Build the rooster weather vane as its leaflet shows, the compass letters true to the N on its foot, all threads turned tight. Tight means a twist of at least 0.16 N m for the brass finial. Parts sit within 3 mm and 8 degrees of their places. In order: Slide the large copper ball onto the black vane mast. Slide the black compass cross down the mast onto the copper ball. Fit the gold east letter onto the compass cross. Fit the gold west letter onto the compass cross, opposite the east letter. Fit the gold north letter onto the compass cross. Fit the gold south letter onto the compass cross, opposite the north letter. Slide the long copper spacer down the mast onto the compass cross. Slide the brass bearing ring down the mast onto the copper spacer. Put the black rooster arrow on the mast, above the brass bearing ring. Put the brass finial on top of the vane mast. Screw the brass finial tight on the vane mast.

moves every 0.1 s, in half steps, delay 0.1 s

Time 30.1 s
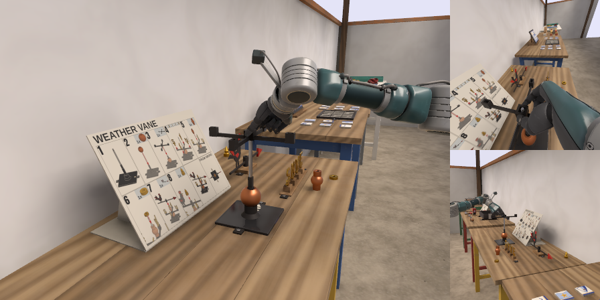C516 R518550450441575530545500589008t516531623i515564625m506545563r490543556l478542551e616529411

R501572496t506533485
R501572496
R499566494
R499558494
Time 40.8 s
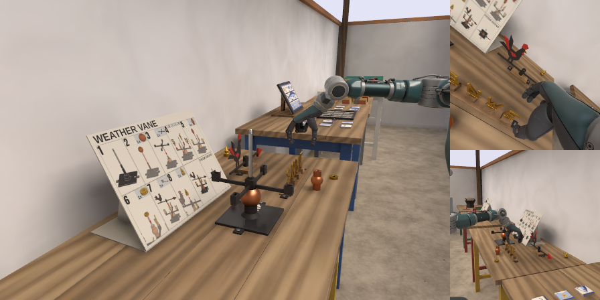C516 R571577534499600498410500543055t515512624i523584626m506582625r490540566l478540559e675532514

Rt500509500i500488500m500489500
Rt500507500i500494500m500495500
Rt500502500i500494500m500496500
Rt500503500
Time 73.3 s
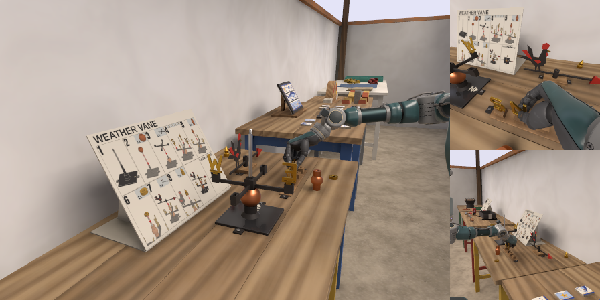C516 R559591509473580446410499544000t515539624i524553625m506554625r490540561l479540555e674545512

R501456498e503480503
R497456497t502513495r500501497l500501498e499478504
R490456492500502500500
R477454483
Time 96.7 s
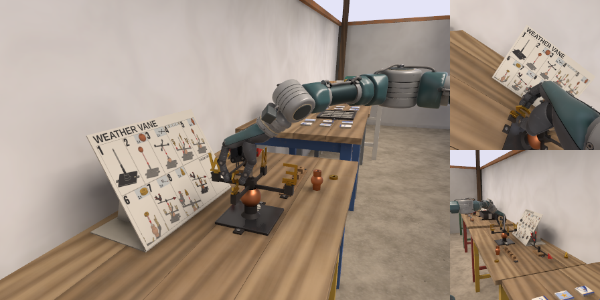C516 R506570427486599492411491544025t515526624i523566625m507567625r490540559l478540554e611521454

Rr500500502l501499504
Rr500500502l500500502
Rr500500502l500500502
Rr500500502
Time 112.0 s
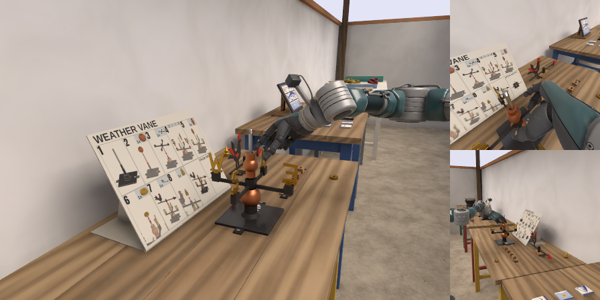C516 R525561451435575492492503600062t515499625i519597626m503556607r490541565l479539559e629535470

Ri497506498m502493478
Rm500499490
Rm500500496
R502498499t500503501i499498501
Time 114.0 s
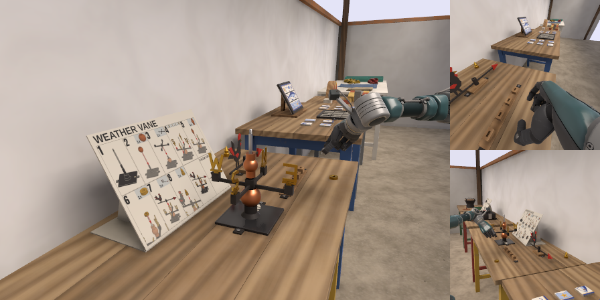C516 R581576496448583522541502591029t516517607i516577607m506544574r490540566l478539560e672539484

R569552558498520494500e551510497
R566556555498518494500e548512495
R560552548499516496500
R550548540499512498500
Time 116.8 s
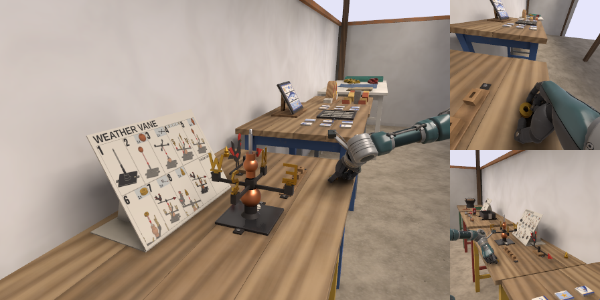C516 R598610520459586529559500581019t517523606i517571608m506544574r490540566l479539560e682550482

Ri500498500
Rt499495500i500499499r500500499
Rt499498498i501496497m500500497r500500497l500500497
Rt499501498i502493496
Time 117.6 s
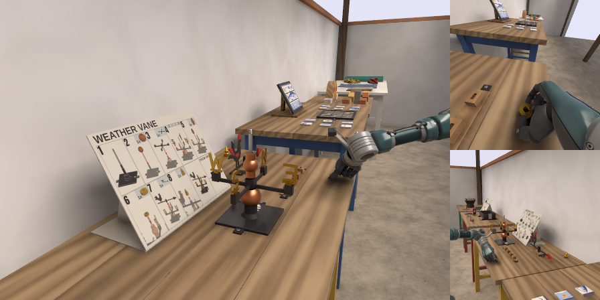C516 R598608520459586529558500581014t517525606i518566608m506544570r490540562l479540556e682549482

R486466485500496500500m500500497r500500497l500500498
R472462472500494500500i501490496m500500497l500500498
R458452458502490499500m500500497r499501497l500501498e472482505
R446444446502486499500
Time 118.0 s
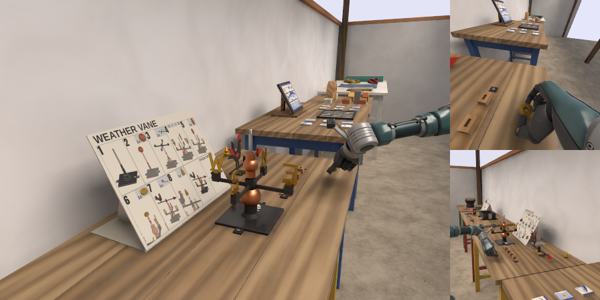C516 R593600516458586528556500583014t518526606i517566608m506544566r491540559l479540553e681547483

R440440439500484500500m500501497l500501498
R438440438500482500500
R436438440500480500500t500504498i502491497r500501499e451478501
R436440438500480500500t499502499i501494498l500501499e452476500
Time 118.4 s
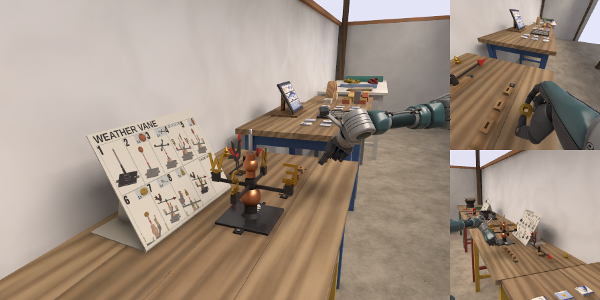C516 R580587503455586522545500589014t518526607i517566608m506545563r490541557l478541551e672543483

R435440437500478500500t499501499m500500501r500502499e449478497
R435442437500478500500r500501500l500500501e449478495
R436442438500478500500m500500502r500500501e448476493
R436442438500478500500t500503498m500500501e445476490
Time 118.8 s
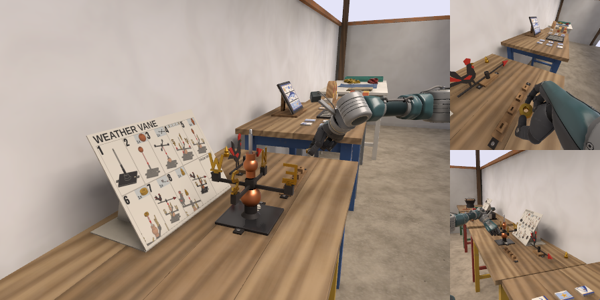C516 R565575490452586515530501595014t518525607i517565609m506545564r490543556l478542551e660538483

R436442438500478500500i501493497e445470488
R434440439500478500500t500504498m500500499r500501499l500500499
R434442439500478500500t500505497i502492496
R433442437501480502500t500506497i502491496
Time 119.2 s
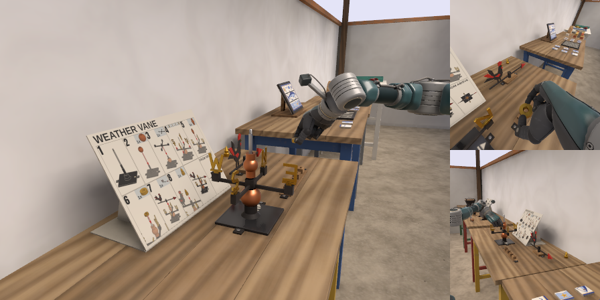C516 R550562477450586506513501599014t518526607i517566609m506545564r490543557l478542552e648532480

R432444438501482502500i502490496m500500499e439470473
R430444438500482500500r500500499
R433450441502484499500
R440456448502488499500
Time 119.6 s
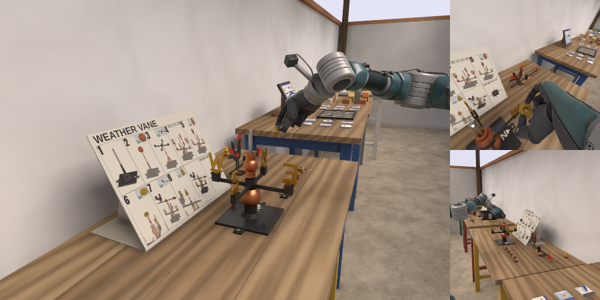C516 R535550464449586499499501600014t518526607i518566609m506545563r490543556l478541551e634525474

R451464457501492502500e456474468
R466474468501494502500
R480486480
R491494490
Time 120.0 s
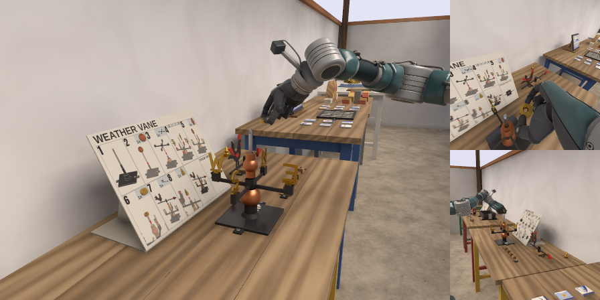C516 R525544456449586496493501600014t518526607i518566609m507545563r490543556l478541551e625520467

R499498496t499504498i501491496
Rt499502498i501494497
Rt499501499m500500501r500500501
Rl501500501
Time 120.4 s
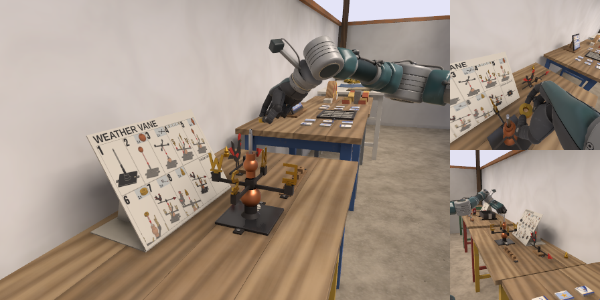C516 R525543455449586496493501600014t518526607i518566609m507545563r490543556l478541551e624520466

Ri500495498m500500502
Rr500500501
hold
hold
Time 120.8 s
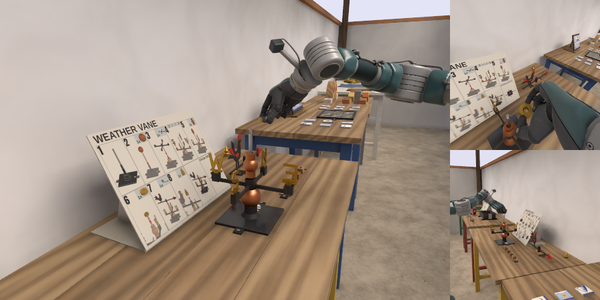C516 R525543455449586496493501600014t518525607i517565608m506545565r490543557l478541552e624520466

R489500490496500501500
R477500485490500503500
R470500481486500504500
R468502482485500506500
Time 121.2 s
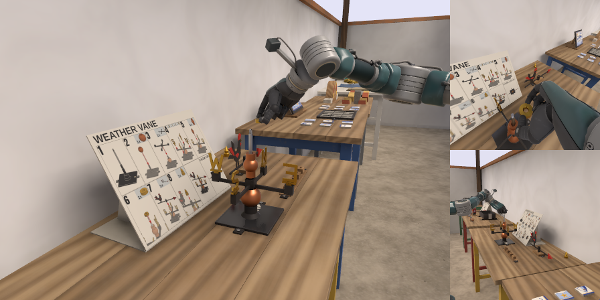C516 R522543454448585492494506600014t518525607i517565608m506545565r490543557l478541552e622521465

R473506483485500506500
R477512485487500506500
R487514491
R497514495
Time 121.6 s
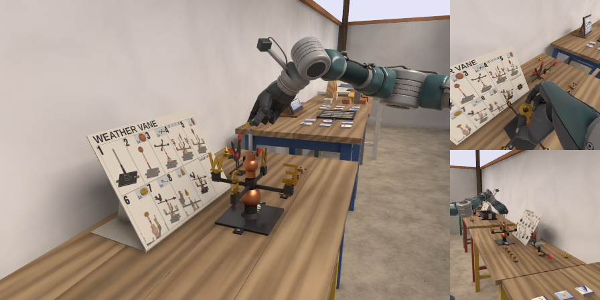C516 R516545450445582483493516599014t518525607i517565608m506545565r490543557l478541552e618523462

R501512498
R501514498
R501516498
R501522498
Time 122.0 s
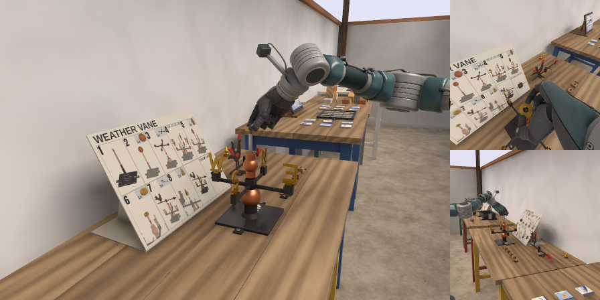C516 R516549450445582484493515599015t518525607i517566608m506545565r490543557l478541552e618525462

R501532498e503512503
R501544496
R500546494l500500501
R500542494i501494498
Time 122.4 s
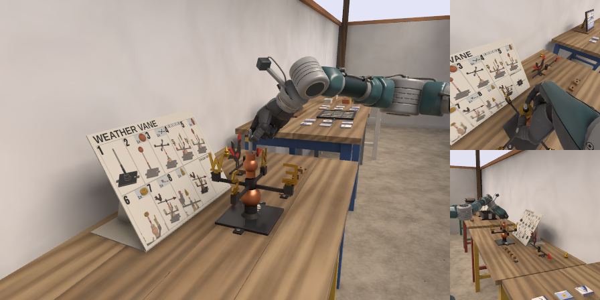C516 R516556451445582484494515599015t518525607i517566608m506545565r490543557l478541552e619528463

R500530494t499503498i501493497m500500499
R500520494t499504498i501492497r500500499l500500499
R500514494t500505498m500500498
R501510496i502491496
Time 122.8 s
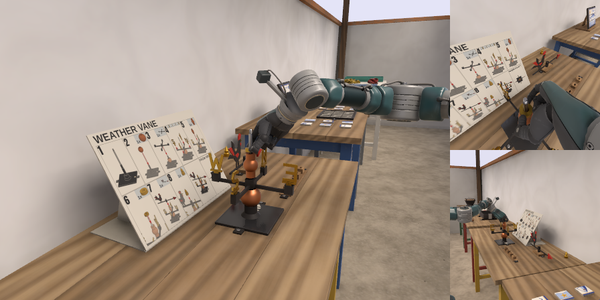C516 R516563450445582484494515599014t518526607i517566608m507545564r490543557l478541552e620533463

Rt500506497i502490496r499500499
R500504494
hold
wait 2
R501502496t499503499i500495498
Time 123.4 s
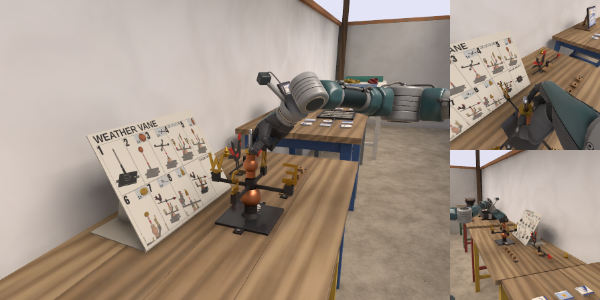C516 R516563450444582484494515599014t518526607i518566608m507545563r489543556l478541551e620533463

R503498497t500499500i500499500
R510488497i500501500
R516478500t500498500i500502500
R521470503t500497500i500503500
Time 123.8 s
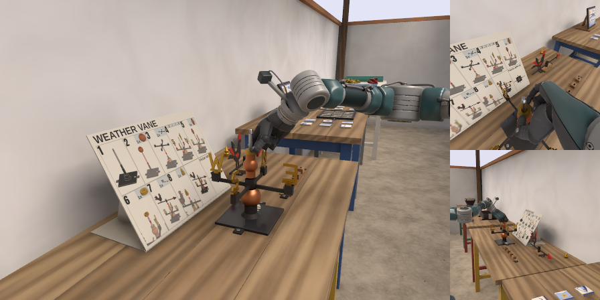C516 R517562450445582484493515599015t518525607i518567608m507545563r489543556l478541551e620533464

R522470504500498500500t499495500i499505500m500499502r500499502l500500501
R516478506500494500500t498493500i499508499m500499506
R513488511501490502500t498495500m500498507r500498506l501498505e521494517
R513494519503484503500m500499507r500499504l501499503e533500524
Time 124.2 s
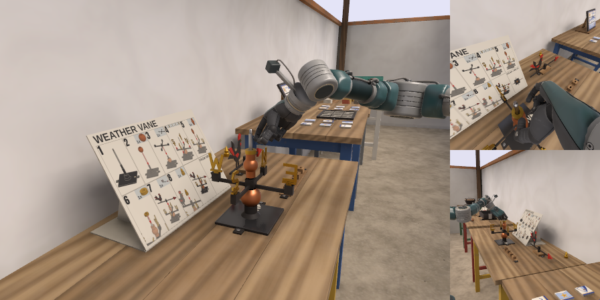C516 R521556452445581482490515598024t517519607i517573608m507544567r490542558l478541552e624531467

R515498527503478505500m500500506e543506530
R518504535503472505500r500500502l500500502
R519506539503468505500
R517506539502466508500r500500502
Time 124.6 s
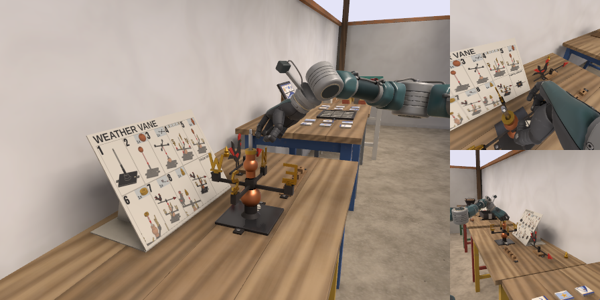C516 R525556459445580474473512595027t516517607i517576607m507543574r490541562l478540556e632532473

R516508535502464508500r500500502l501500502
R516508535502464508500
R516512537502466508500r500500502
R514514538500466508500l500500501
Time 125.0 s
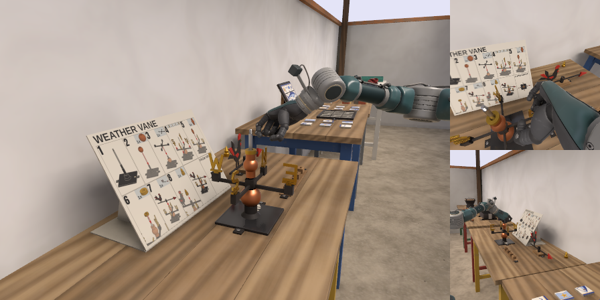C516 R528558467449577462448508585027t516517607i517576607m506543574r490541565l479540558e644536478

R512516538500466508500l500499501
R510520537500466508500
R509526535500466508500
R506536529500464508500
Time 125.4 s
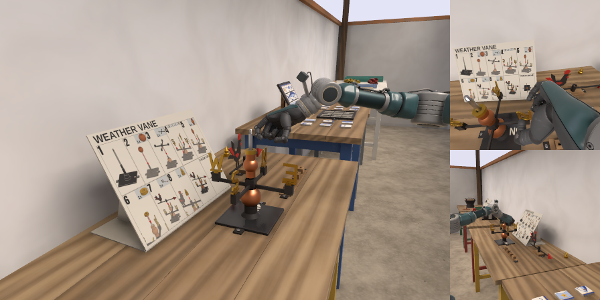C516 R531562475455574450428503569027t516517607i517576607m506543574r490541566l478539559e652540480

R502544522499466511500
R497550511498468509500e481538484
R495548503500472506500e474532482
R493540498500480506500e477526483
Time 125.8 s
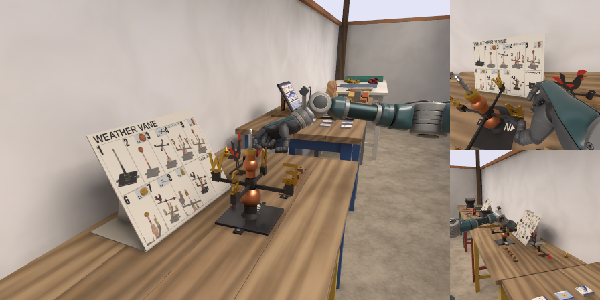C516 R532572480463570439414499550027t516517607i517576607m506543574r490541566l478539559e650548478

R497532495499486504500
R499516496
hold
hold
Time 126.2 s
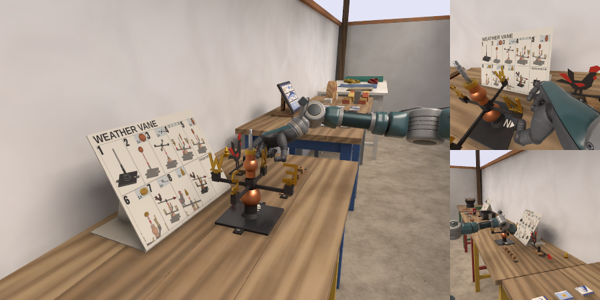C516 R531578480467569436410497543027t516517607i517576607m506543574r490541566l478539559e647552476

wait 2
R497512488t500506499i500495500
R494524479
R491528473502502499500i500495500
R489526476502504501500
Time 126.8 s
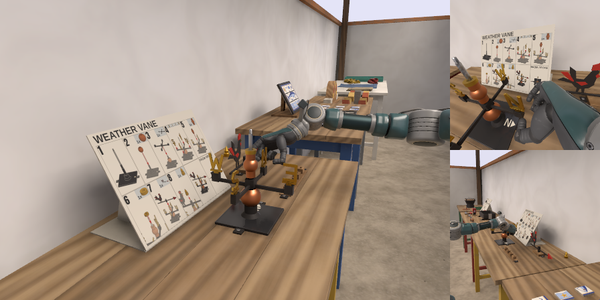C516 R531580478467569436410497543021t516521606i517572607m506543574r490541566l478539559e647553475

R490522478
R493516481500502500500t500499501
Rt500498500i500498499
R498502494t500497500i500500501
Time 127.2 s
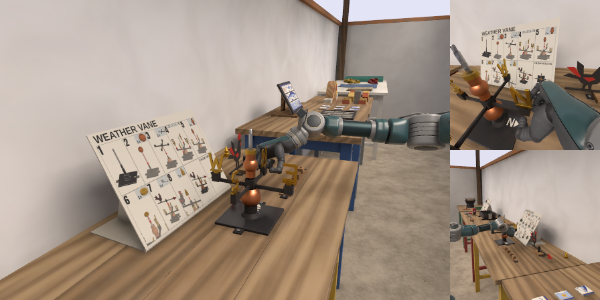C516 R528585474465570437411496545018t516523606i517570607m506543574r490541566l478539559e646556474

Rt501500500i500499500
Rt501504499i501497499m500500499r500500499l501500499
Rt501504500i500498500m500500501r500500501l501500500
Rt500504500i500496500
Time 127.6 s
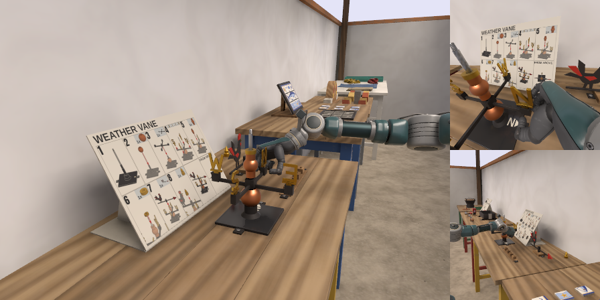C516 R528586474465570437411496545017t517524606i517568607m507543573r490541565l479539559e646556474

Rt500503501i500496501m500500501r500500501
Rt500503501
Rt500503500i500495500
Rt501503500i501495500
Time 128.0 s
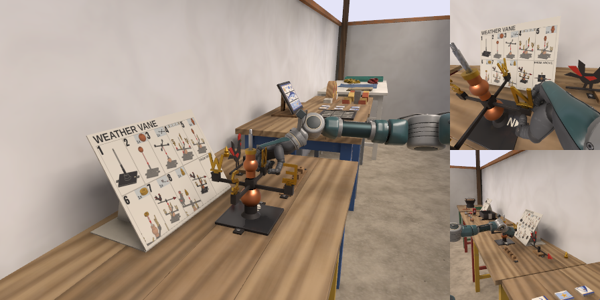C516 R528586474465570437411496545011t517527607i518564608m507543574r490541566l479539560e646556474

Rt501503500i501495500
Rt500503500i500495500
Rt500503500i500495500
Rt500504500i501495500
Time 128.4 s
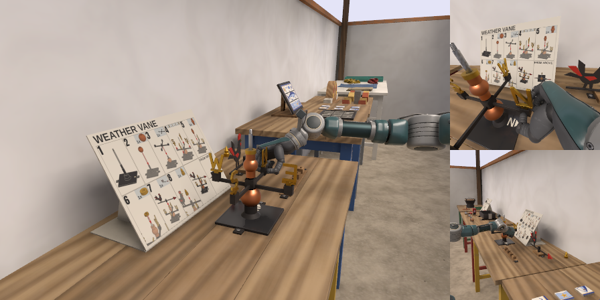C516 R528586474465570437411496545005t518531607i518559608m507543574r490541566l479539560e646556474

Rt500501499i500498499m500500499r500500499
Rt501503497i501497497m500500497r500500497l500500498
Ri501496497l501500497
Rt500505498i501495498m500500497r500500497
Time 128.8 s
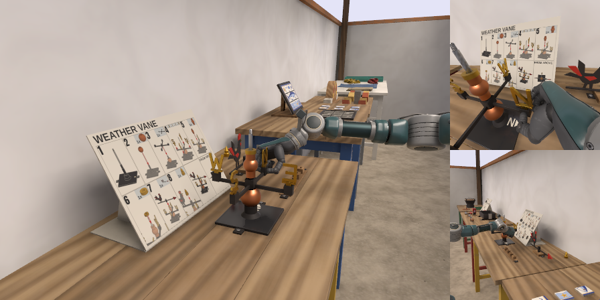C516 R528586474465570437411496545003t518532606i518558608m507543573r490541565l479539559e646556474

R499498498500498500500i501494498m500500497r500500497l501501497
Rm500500497
Rm500500497r500500497l500500498
Rm500500497r500500497l500500498
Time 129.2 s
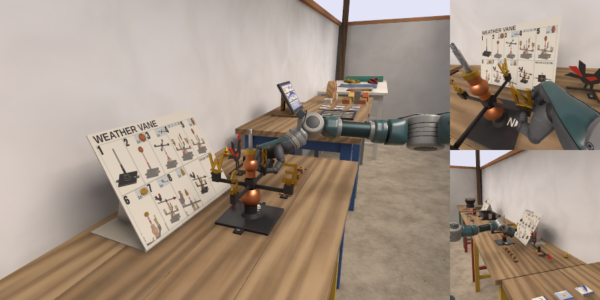C516 R528586474466570437410496544003t518533607i519558608m507543569r490540561l479540555e646556474

hold
Rm500500497r500501497l500501498
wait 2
Rm500501498r500501498l500501499
R499500498498498501500
